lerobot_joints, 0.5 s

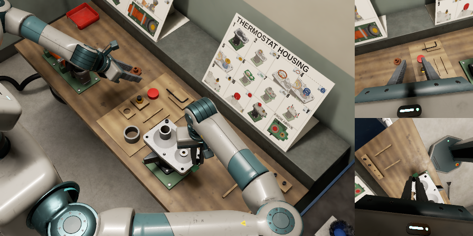R joints 90 47 -91 125 -91 89 -152, 492 -211 1064, 0 0 -100, -76 64 0, 12. L joints 70 55 -90 129 -147 71 75, 606 230 991, 62 -10 -78, -16 -99 1, 54. Torso joints 815. Base. Camera 32 -588 2234, 38 38 -84, 71 -70 0
{"right_j1.pos": 90.1, "right_j2.pos": 47.4, "right_j3.pos": -91.1, "right_j4.pos": 125.3, "right_j5.pos": -91.0, "right_j6.pos": 89.2, "right_j7.pos": -151.9, "right_grip.pos": 9, "left_j1.pos": 69.9, "left_j2.pos": 54.9, "left_j3.pos": -90.1, "left_j4.pos": 129.1, "left_j5.pos": -147.2, "left_j6.pos": 70.6, "left_j7.pos": 74.8, "left_grip.pos": 42, "t1.pos": 814.6, "forward.pos": 0.0, "left.pos": 0.0, "turn_left.pos": 0.0}

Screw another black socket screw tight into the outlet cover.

{"right_j1.pos": 89.4, "right_j2.pos": 44.8, "right_j3.pos": -91.6, "right_j4.pos": 131.4, "right_j5.pos": -91.5, "right_j6.pos": 88.7, "right_j7.pos": -152.6, "right_grip.pos": 0, "left_j1.pos": 69.5, "left_j2.pos": 54.9, "left_j3.pos": -90.2, "left_j4.pos": 129.0, "left_j5.pos": -147.6, "left_j6.pos": 70.4, "left_j7.pos": 74.9, "left_grip.pos": 42, "t1.pos": 817.5, "forward.pos": 0.0, "left.pos": -0.2, "turn_left.pos": 0.0}
